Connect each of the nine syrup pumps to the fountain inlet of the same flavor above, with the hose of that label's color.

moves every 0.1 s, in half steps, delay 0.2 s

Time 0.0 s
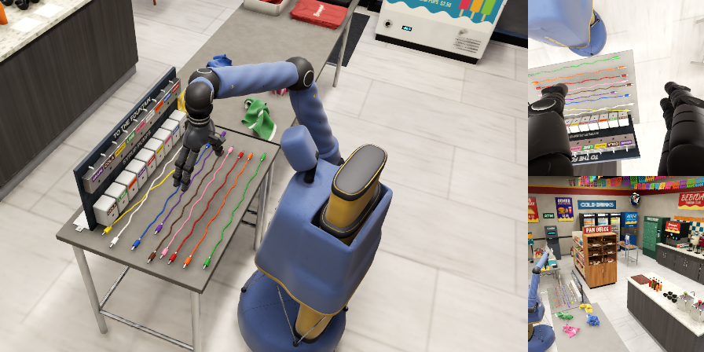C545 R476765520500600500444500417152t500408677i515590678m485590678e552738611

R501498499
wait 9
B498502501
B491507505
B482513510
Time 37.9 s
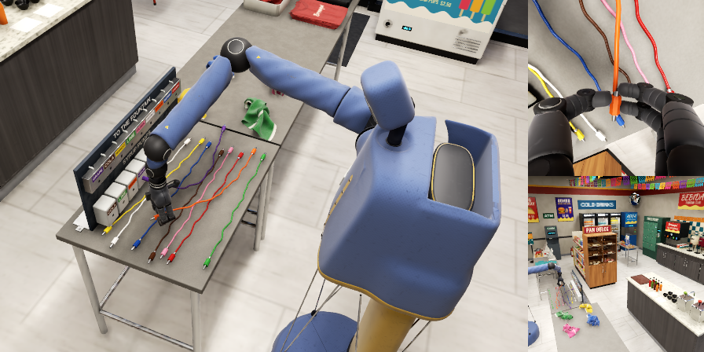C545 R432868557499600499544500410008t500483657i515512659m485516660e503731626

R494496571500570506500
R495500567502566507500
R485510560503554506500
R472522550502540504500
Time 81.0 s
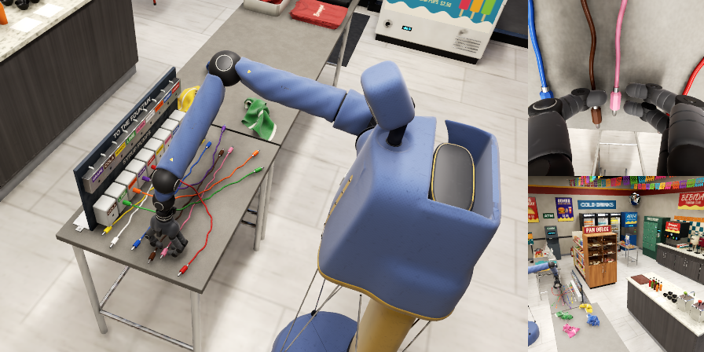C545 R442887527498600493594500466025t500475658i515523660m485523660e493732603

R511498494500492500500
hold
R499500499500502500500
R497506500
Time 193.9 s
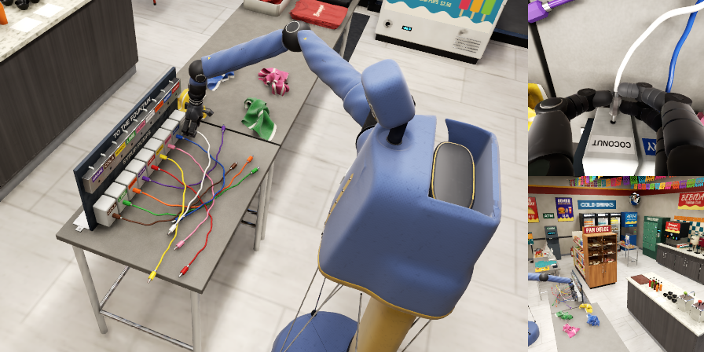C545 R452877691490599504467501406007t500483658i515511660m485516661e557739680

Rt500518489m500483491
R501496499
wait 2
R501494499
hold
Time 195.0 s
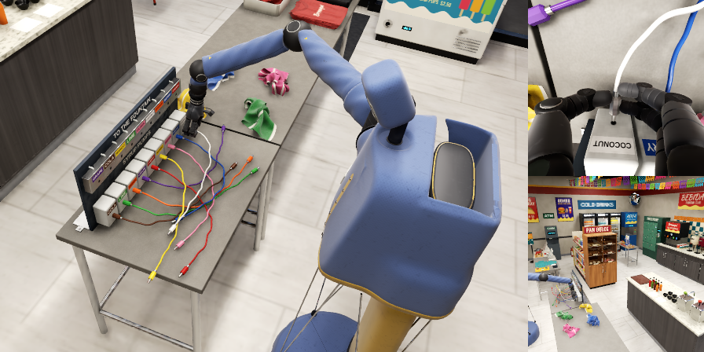C545 R452877691490599504467500406008t500483659i515511660m485516661e557739679

R494496500e490524496
R496496502
R496494502
R494494500t500521486i500482489m500481489
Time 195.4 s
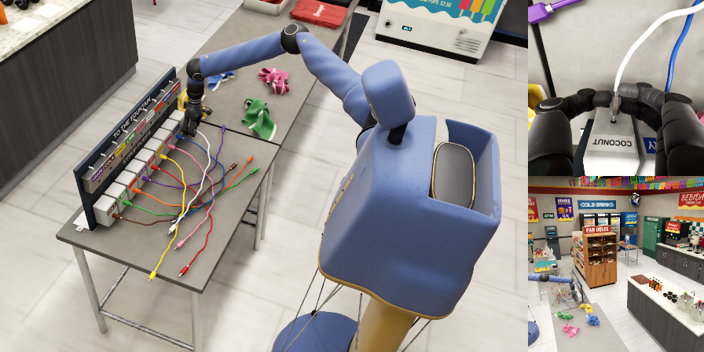C545 R451877691493600502467500406008t500483659i515511660m485516661e556742679

Rt500523484i500481488m500479487
Rt500525483i500479487m500477486
hold
hold
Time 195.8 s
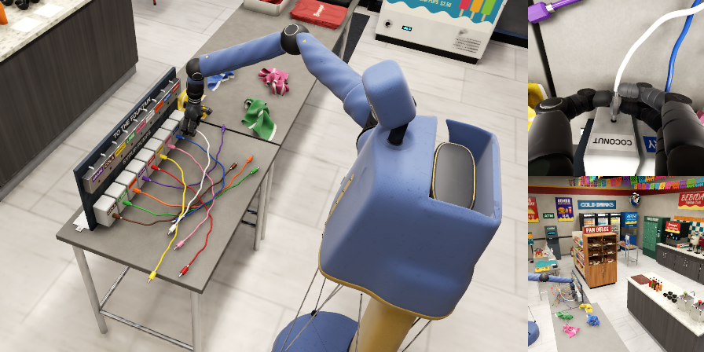C545 R451876691493600502467500406008t500483659i515511660m485516661e555742679

R499494499
R503494497
R507496496
R510496495
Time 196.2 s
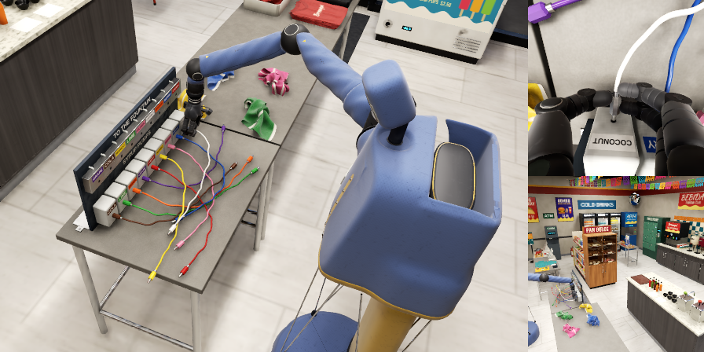C545 R451876691493600503467500406007t500483659i515511660m485516661e556742679

Rt500522485i500481488m500480488
Rt500519488i500483491m500482490
Ri500484491m500483490
hold
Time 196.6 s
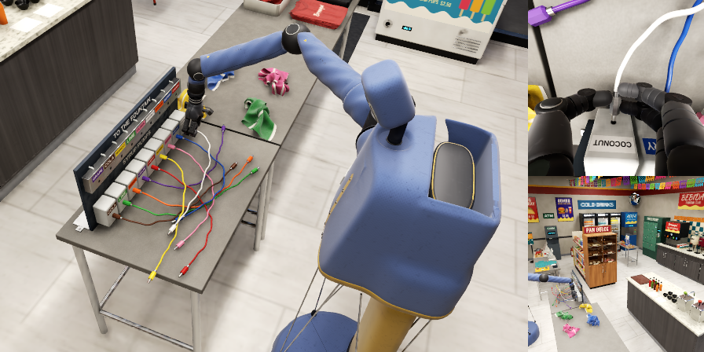C545 R452876691493600503467500406007t500483659i515511660m485516661e557742680

hold
R500496497502500504500
R499496499502500507500
R497496500
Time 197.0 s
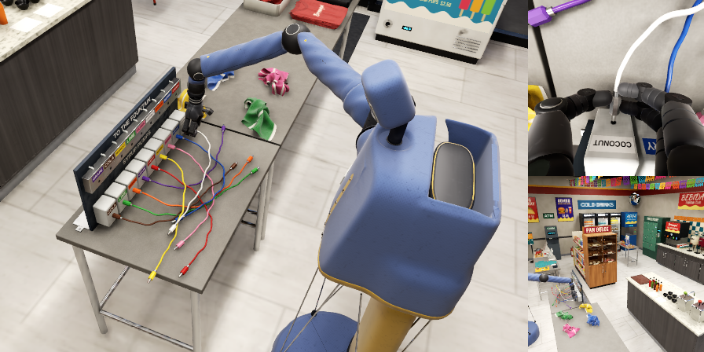C545 R452876691492600503467500406008t500483659i515511661m485516661e558742680

R494496500
R493496499
R494496500
R497496500i500483490m500482490
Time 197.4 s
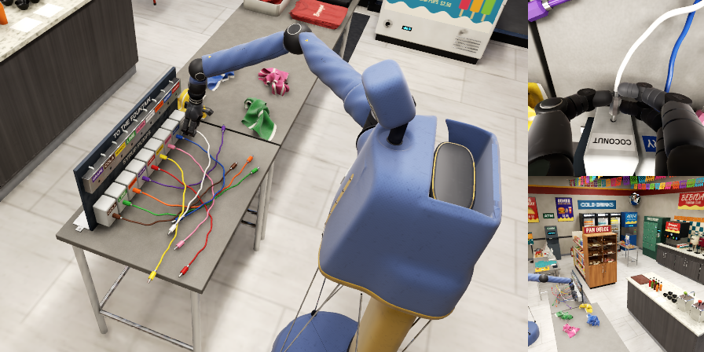C545 R450876691490599503467500406008t500483659i515511661m485516661e558742680

hold
hold
R499496499
R494496500t500519488i500484490m500483490
R492496500i500483490m500482490
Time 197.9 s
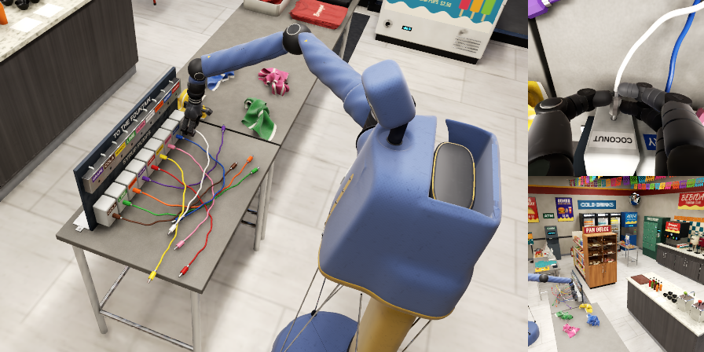C545 R450876692490599503467499406008t500483659i515511661m485516661e558742680

R492496500t500522485i500481488m500480488
Rt500524483i500479487m500478487
Rt500525482i500478486m500477486
hold
R493494502
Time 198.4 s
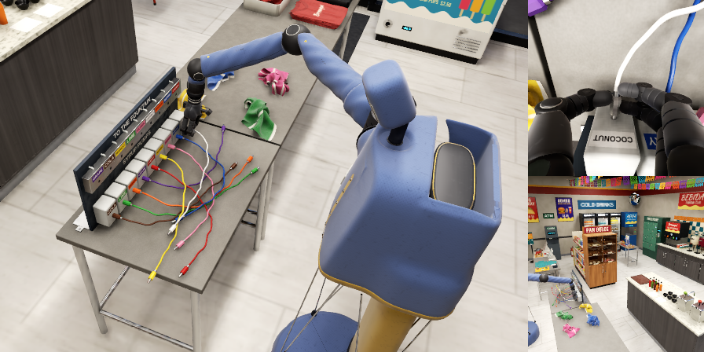C545 R449877692490599503467500406007t500483658i515511660m485516661e557743679

hold
R492494500
R490496502
R486496503501500501500
R483494503
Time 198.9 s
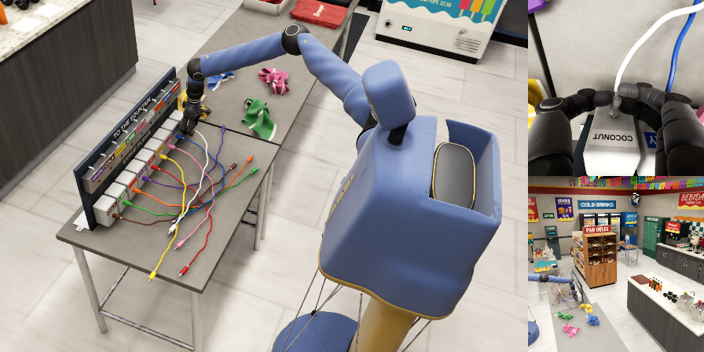C545 R449877692490599503467500406007t500484658i515511660m485515661e556743679

R478494506500500503500
R476496508500500503500
R473496508
hold
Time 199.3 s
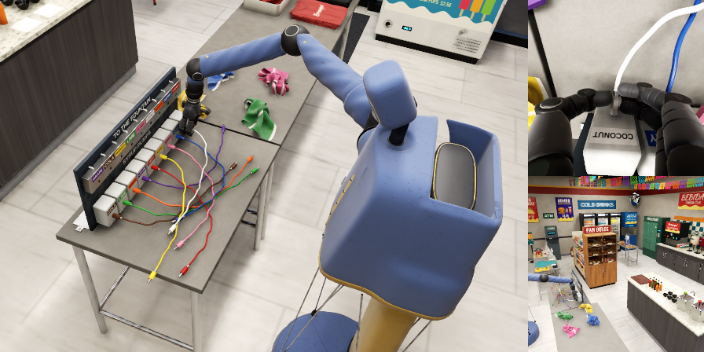C545 R448876693489599504467500406007t500484658i515511660m485516661e556744679

hold
R472496509
R468494511
hold
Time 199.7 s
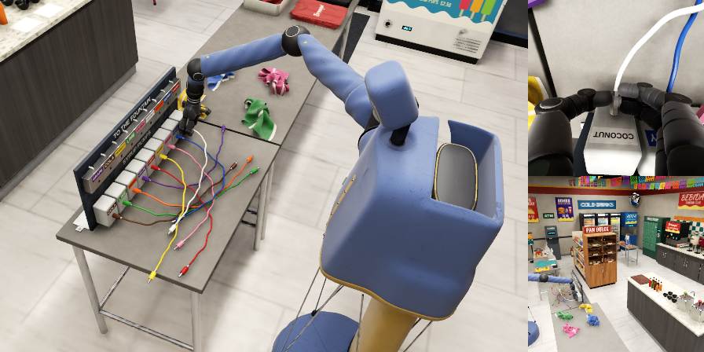C545 R448877693488599504467500406007t500484658i515511660m485516661e555744679

hold
hold
hold
R496500499t500524484i500478487m500478488
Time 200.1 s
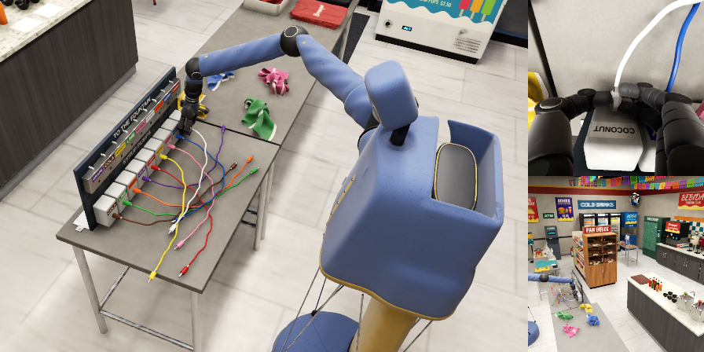C545 R446876693488599504467500406007t500484658i515512660m485515660e554744678

R505500494t500517489i500485491m500485491
R508500494t500504497i500500497m500497497
Rt500494501i500510500m500507500
R505500494501500499500t500493501i500511500m500508500
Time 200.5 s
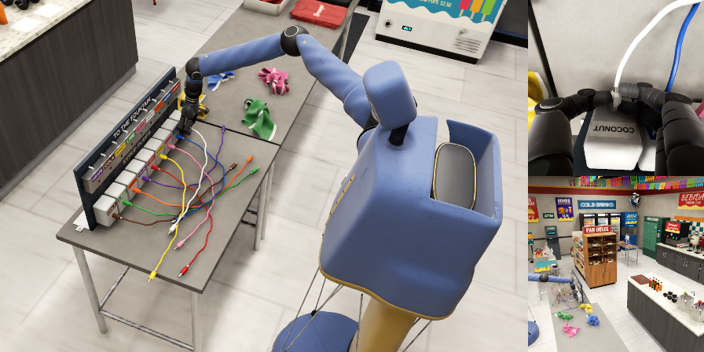C545 R446876693487599504467500406008t500483658i515512660m485515660e555743679

Rt500492502i500511501m500508501
Ri500504501m500504501
R503494497t500499500m500501500
Ri500499500m500499500
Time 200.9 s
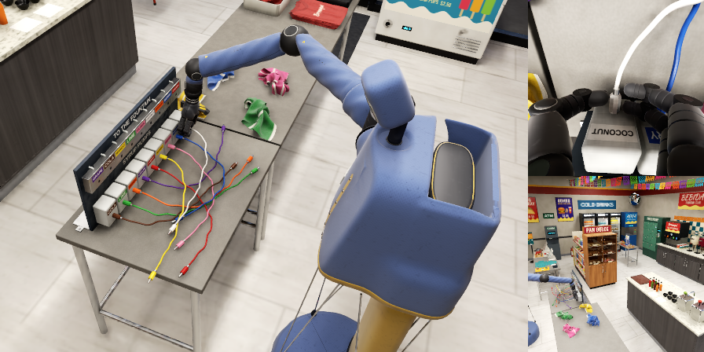C545 R446877693488599504466500406025t500476659i515523660m485523660e556743679

hold
Rt500501500
R503496497498504496500
R504494498497508492500t500504500i500496500m500496500
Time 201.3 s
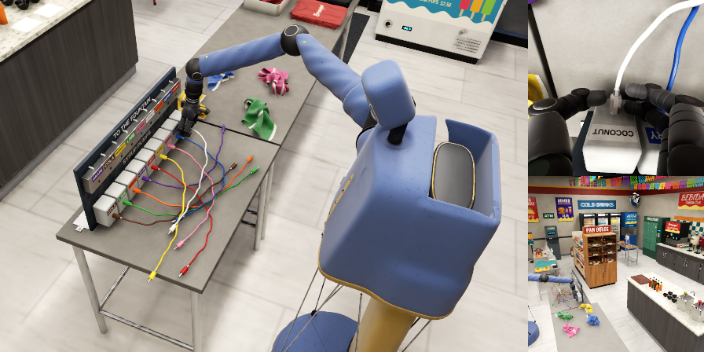C545 R447876693488599504466500406025t500476658i515523660m485522660e556743679

Rt500505500i500495500m500495500
Ri500495500m500495500
Rt500503500i500495500m500498500
Rt500503500i500495500m500501500
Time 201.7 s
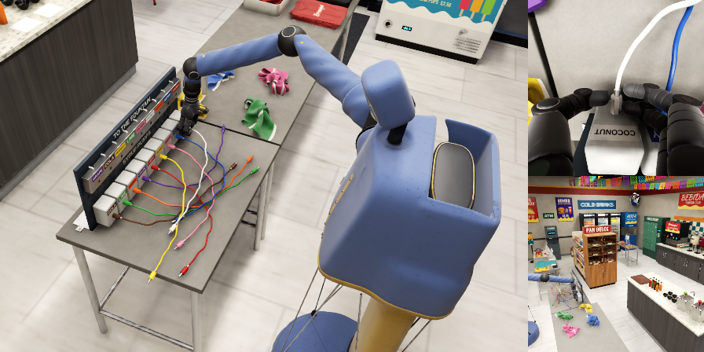C545 R447876693492600503463500407016t500480658i515519660m485519660e553743677

Rt500503500i500495500m500501500
Rt500498500i500495500
Rt500503498i500497498m500495498
Rt500514492i500489494m500487494
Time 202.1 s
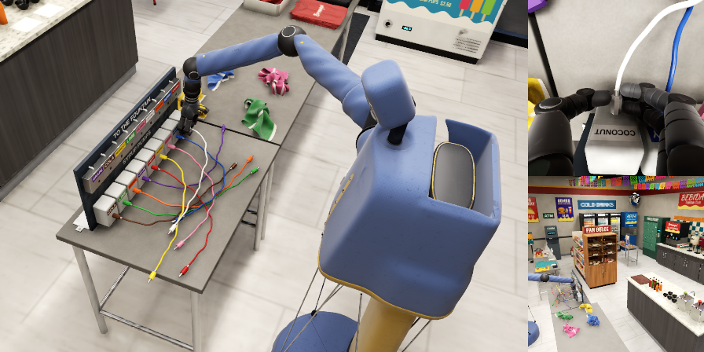C545 R447876693492600503463500407013t500482659i515514661m485520661e553743677

Rt500522486i500482489m500480490
Rt500524484i500480488m500479489
hold
hold
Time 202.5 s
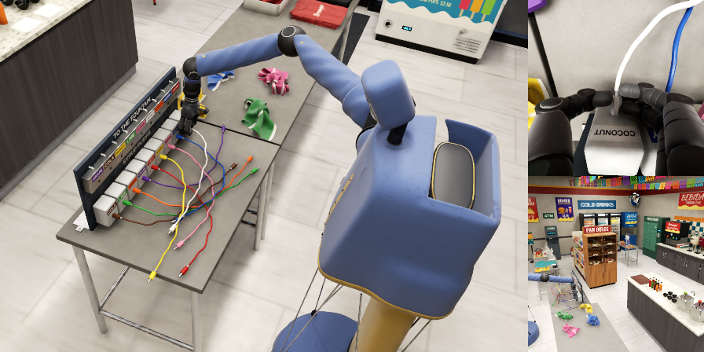C545 R447876693492600503463500407008t500484657i515513660m485517659e553743677

R497496500i500480488
R493496502500500503500t500523484m500479488
R489496503502500504500
R485496505
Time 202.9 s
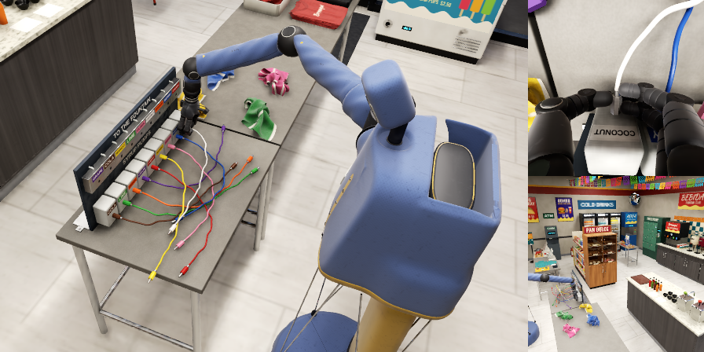C545 R447876693491600503463500407008t500484657i515513660m485517660e553744678

R482496505502500504500
R480496506e484502493
R478496506502502504500
R473496508
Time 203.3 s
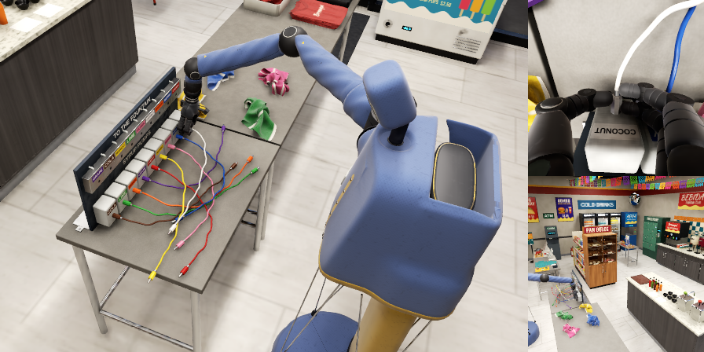C545 R446876693489599504464500407008t500485657i515513659m485517660e554744678

hold
hold
R490496502t500522486m500479489
R500496497t500515490i500487492m500485492
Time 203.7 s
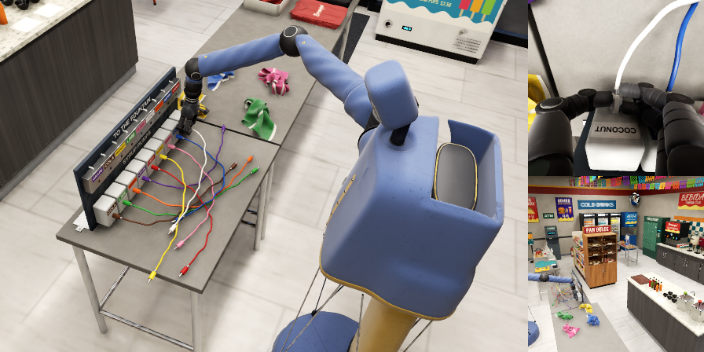C545 R446876694488599505463500407008t500485657i515513659m485517659e554744678

R503498497t500502498i500499498m500496498
Rt500493501i500509500m500505500
R498496496500500500500t500492502i500510501m500506501
Rt500492502i500510501m500507501
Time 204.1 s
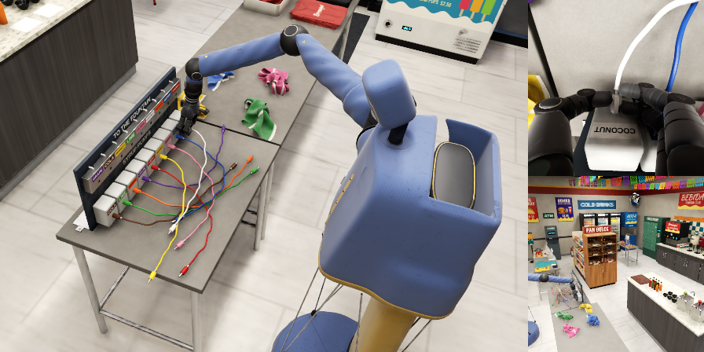C545 R446876693488599505463500407011t500482657i515515659m485517659e555743679

Ri500504501m500506502
Rt500499500m500506501
R501492499m500505501
R508474494498500493500m500504501
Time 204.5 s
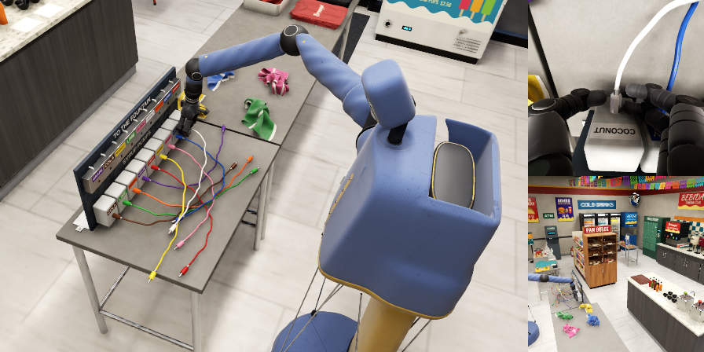C545 R446876693488599505463500407026t500475658i515523660m485523660e555743679

R519454488494500486500m500502501
R532444472494496483500m500499500
R544448453494490483500m500497499
R549462425497480489500e509470503
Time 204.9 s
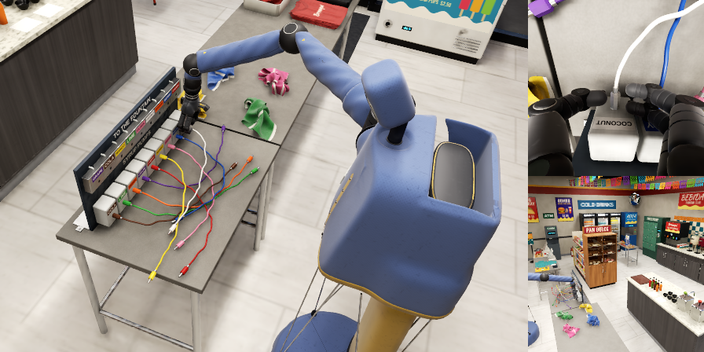C545 R450869691495600502465500406027t500475658i515523660m485526661e555739678

R549480401498472496500e521476509
R533490383500466500500m500499500e510488504
R516494375500462500500e491494495
R498496371500462500500e471494484
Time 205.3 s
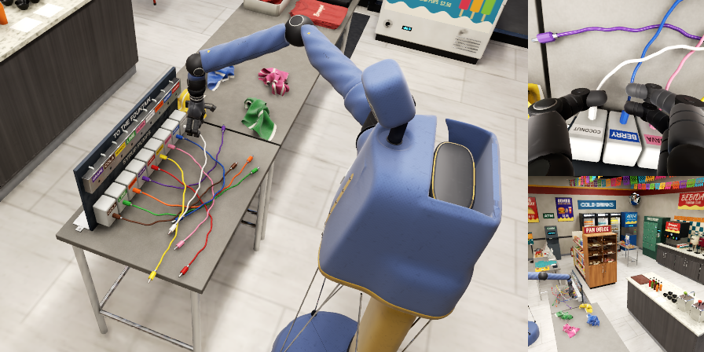C545 R459864672498600501483500401025t500475658i515523660m485524660e559733680

R488498373499462501500e463494478
R484498372499460501500
R485496373497460503500
R485498373497462503500e451502470
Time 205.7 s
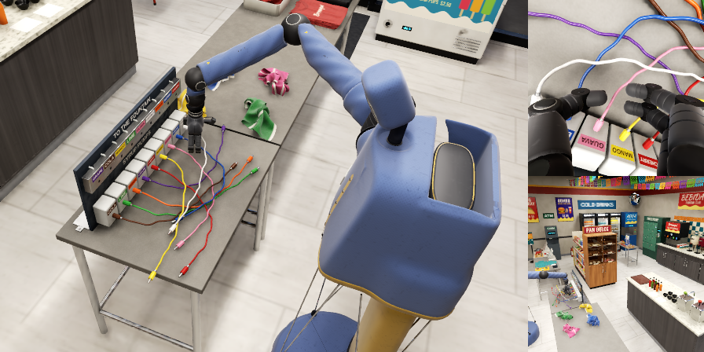C545 R457864645497600501512501401025t500475658i515523660m485523660e552730676

R485498373497462503500e445500465
R485498373497462503500e445498462
R485498373497462503500e447498461
R486498374497462503500e445500456
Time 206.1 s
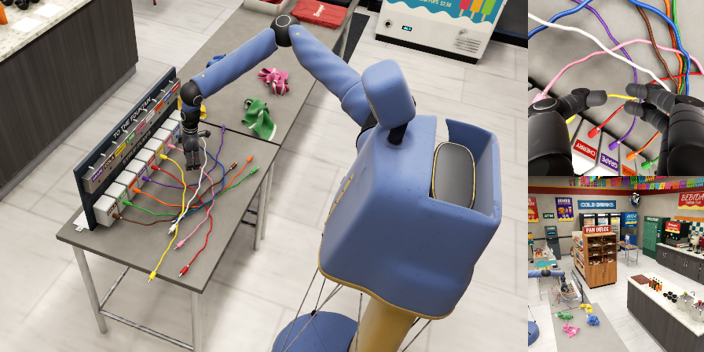C545 R454864618495600498540500408025t500475658i515523660m485523660e541729668

R485496373497462503500e442504454
R484498375497462503500e442504451
R485498376497462503500e442504448
R486500374497462503500e440506441
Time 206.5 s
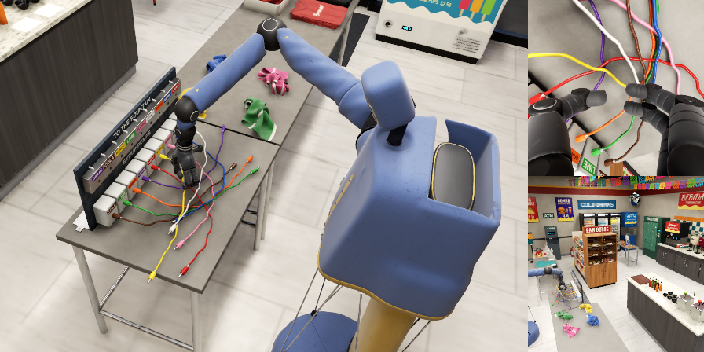C545 R450864590494600495564500423025t500475658i515523660m485523660e528728657

R484496375497462503500e440500435
R485496382496464502500
R487496391496466502500
R491498417496474502500
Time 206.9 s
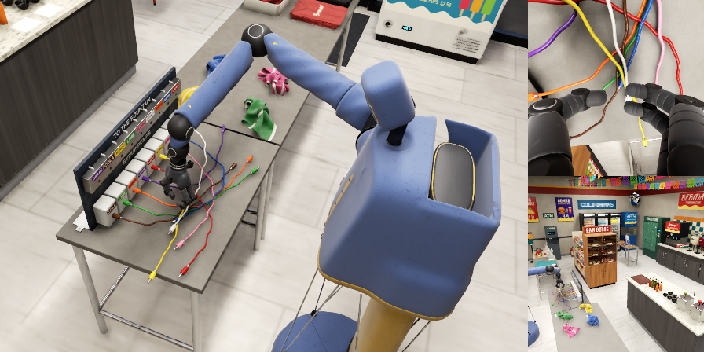C545 R447864564494599492583500444025t500475658i515523660m485523660e516728643

R494498445499484501500
R496496472499492501500
hold
R501498499
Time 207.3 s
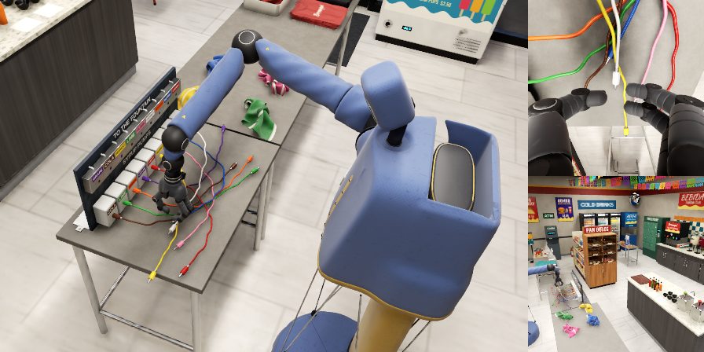C545 R445864551495599490590500457025t500475658i515523660m485523660e510729636

hold
hold
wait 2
R501498496
hold
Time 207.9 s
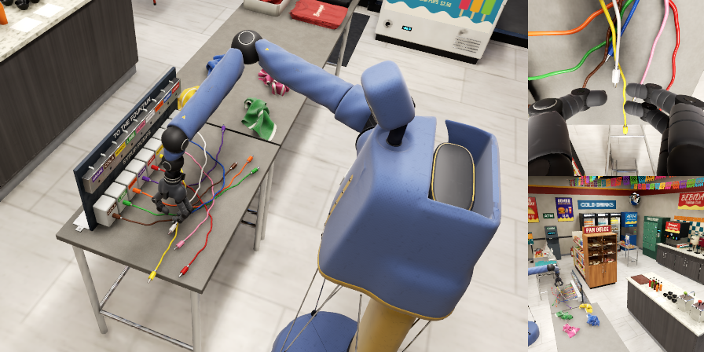C545 R445864551495599489590500457025t500475658i515523660m485523660e510729636

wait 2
R503518503506500497500e487502482
R504540507511500494500e473512464
R503558508517502491500
R506568511518502492500
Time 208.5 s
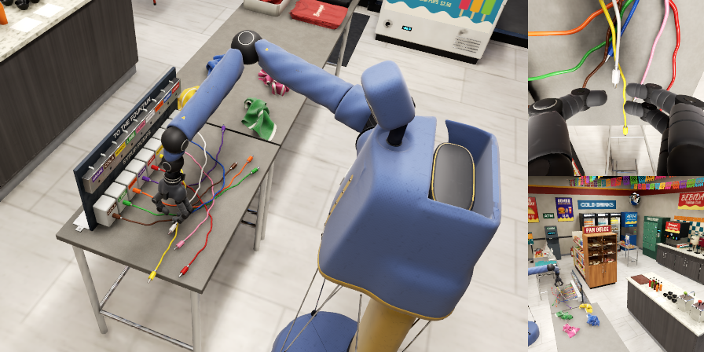C545 R446867552496600492590500457025t500475658i515523660m485523660e507729632

R504562507513500495500
R503550503
R503534500
R501520499
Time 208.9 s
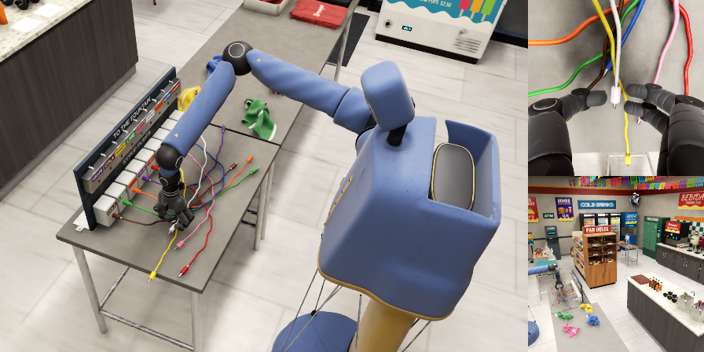C545 R446881554501600501590499456025t500475658i515523660m485523660e502737625

R503510497
R503502497
hold
hold
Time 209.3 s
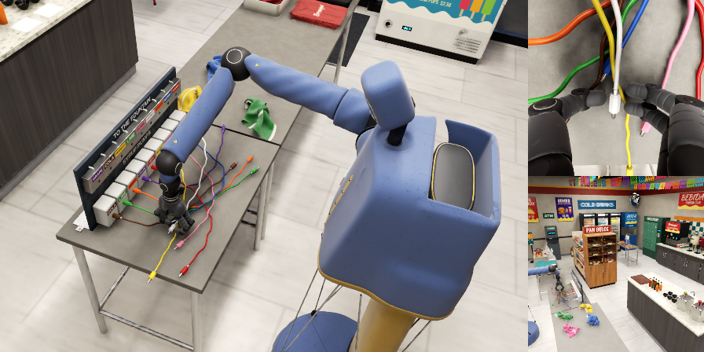C545 R446886554501600502590500456025t500475658i515523660m485523660e502740624

hold
Rt500505500i500495500m500495500
hold
Ri500495500m500495500
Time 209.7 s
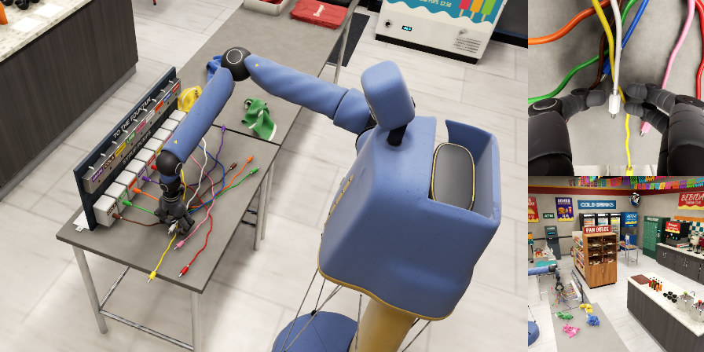C545 R446885554501600502590500456025t500475658i515523660m485523660e502739625

Rt500503500i500495500m500495500
Rt500503500i500495500m500495500
Rt500500499i500495500m500495500
Rt500498500i500495500m500501500
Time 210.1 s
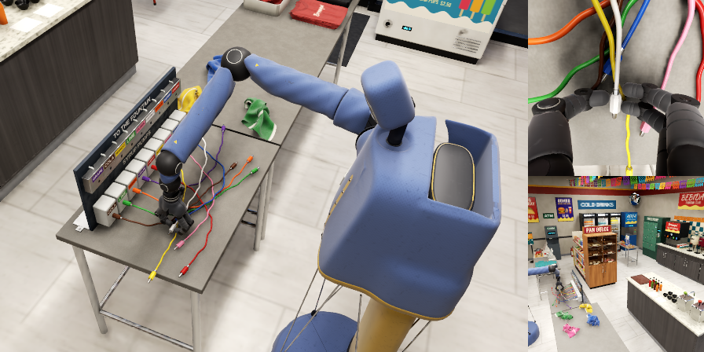C545 R446885554501600502590500456015t500480659i515517660m485517660e502739625

Ri500495500
Ri500495500
Ri500494500
Ri500494499
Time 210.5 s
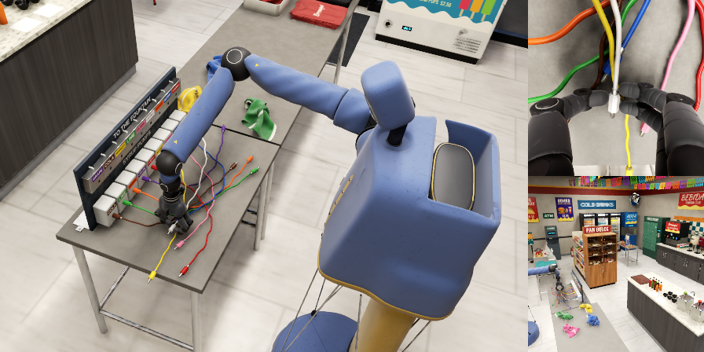C545 R446885554501600502590500456014t500478659i515512661m485517660e502739625

Rt500505499i500497498m500498499
Rt500515493i500490493m500490495
Rt500523487i500483488m500483491
Rt500525484i500477484m500480489
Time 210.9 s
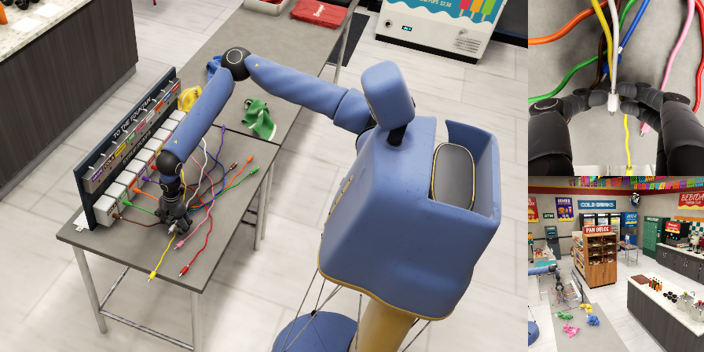C545 R446885554501600501590500456012t500479659i515510662m485516660e502739625

hold
Rt500524484
Ri500476484m500479488
hold
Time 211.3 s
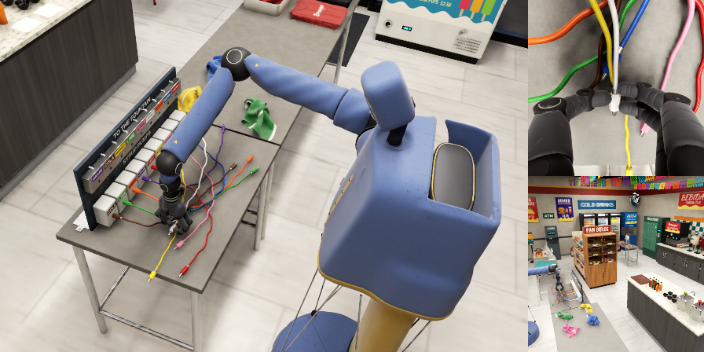C545 R446885554501600501590500456008t500482658i515511662m485515660e502740625

R501492499t500525483
R503472503
R506448508e512466517
R512420517499504501500e521446525
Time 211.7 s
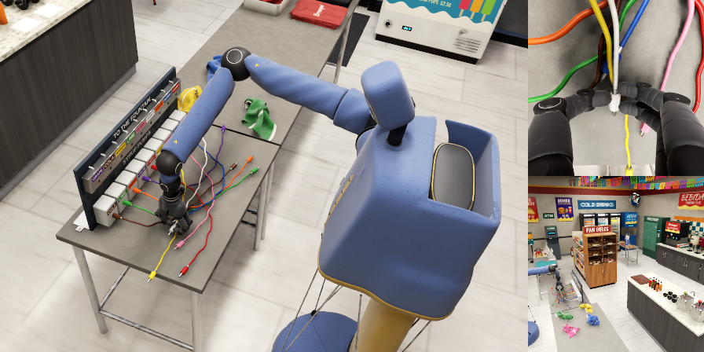C545 R447885554501600501590500456008t500483658i515511662m485515660e502738625

R521402525499508501500
R535400541499516501500
R544408558499524499500
R553418569499530499500
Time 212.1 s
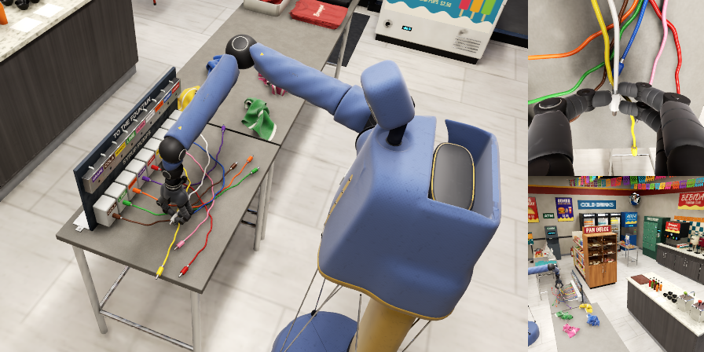C545 R450867559499600501588501452008t500483659i515511662m485515660e510725635

R556424572501532499500e571458573
R559426575501534499500e574458567
R556424575500536497500e580460567
R549426579499540499500
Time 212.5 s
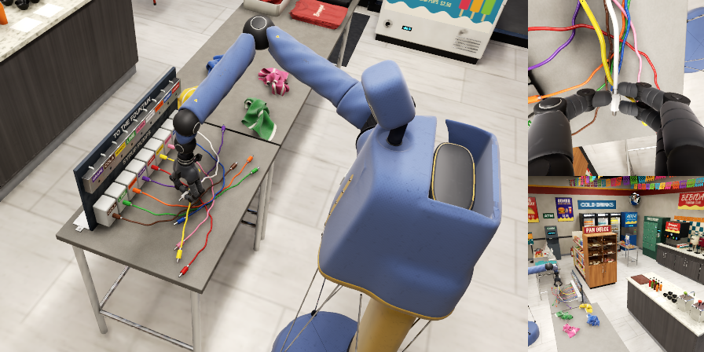C545 R461850575499600500575501434008t500483659i515511662m485515660e526715651

R538426585499544501500
R521432594497548503500
R501438598497554506500e582488553
R477446600497558509500e569490540
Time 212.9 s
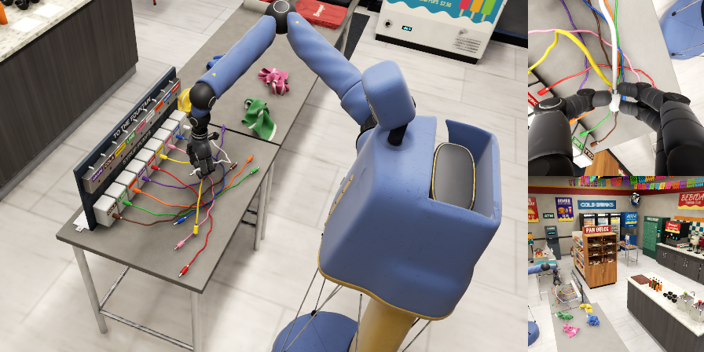C545 R470835593497600499552500414008t500483659i515511662m485515660e546710667

R456454596497560511500
R439468591499560513500
R427478583500558514500
R417484579503556514500e493508499
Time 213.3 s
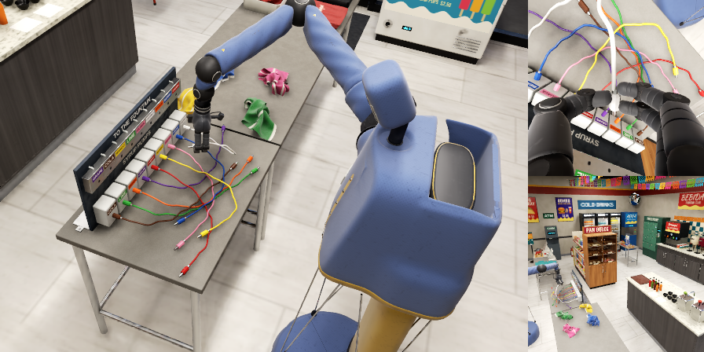C545 R463824615490599498511499401008t500483659i515510662m485515660e558709674

R414492573505552515500e477508489
R410510563505540513500e463518484
R412530552505526510500
R420544538
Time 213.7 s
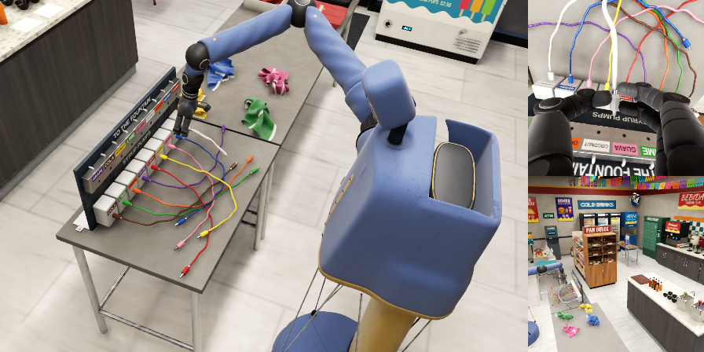C545 R445823632481598505471499404008t500483659i515510662m485515660e554711673

R433542525503504503500
R450526516
R466510507
R483498500
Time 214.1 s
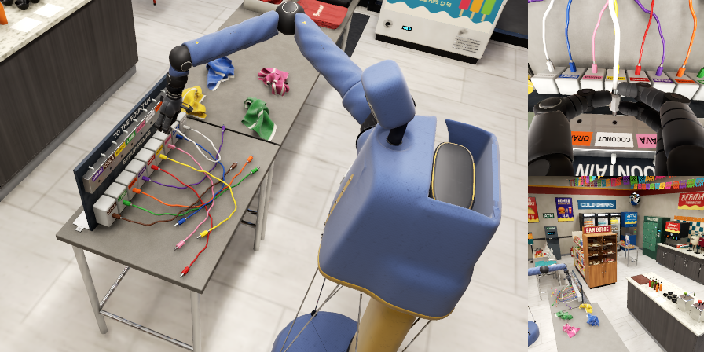C545 R429832641480598508462500407008t500483659i515510662m485515660e544717668

hold
R501498496501498501500
hold
hold
